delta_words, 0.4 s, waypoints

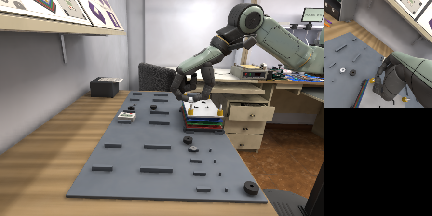R 92 179 529, 0 100 0, -100 0 7, 0, tips 22 44 129, 24 74 131, 8 54 76, -13 52 68. Base. Camera 281, 1 36 93, 100 -3 0

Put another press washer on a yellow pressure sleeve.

R right 4 down 7 away 2 tipaway 0 close 1t500503499i501497499m500500500r500500500
